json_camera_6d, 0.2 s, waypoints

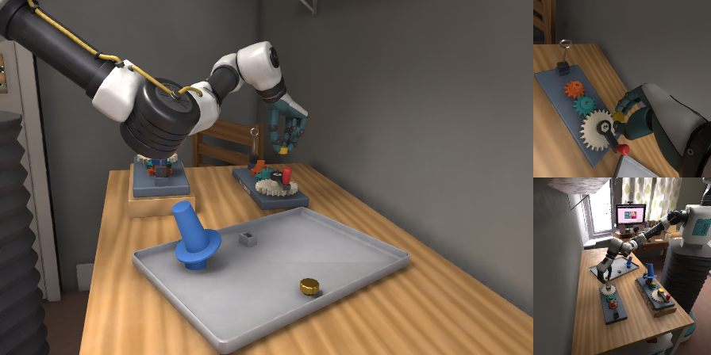R 38 -75 1003, -5 96 29, 71 -17 69, 16, tips 15 31 124, 24 62 126, 7 63 125, -10 43 56, -22 42 51. Base. Camera 354, 4 -96 -29
{"arm": {"position": [0.038, -0.075, 1.003], "rotation": [-0.706, -0.237, 0.668, 0.707, -0.170, 0.687], "gripper": 0.016, "thumb": [0.015, 0.031, 0.124], "index": [0.024, 0.062, 0.126], "middle": [0.007, 0.063, 0.125], "ring": [-0.010, 0.043, 0.056], "little": [-0.022, 0.042, 0.051]}, "base": [0.000, 0.000, 0.000]}

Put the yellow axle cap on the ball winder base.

{"arm": {"position": [0.018, -0.086, 1.038], "rotation": [-0.848, -0.190, 0.495, 0.528, -0.223, 0.820], "gripper": 0.002, "thumb": [0.016, 0.045, 0.120], "index": [0.023, 0.055, 0.123], "middle": [0.006, 0.055, 0.122], "ring": [-0.010, 0.042, 0.056], "little": [-0.021, 0.041, 0.052]}, "base": [0.000, 0.000, 0.000]}
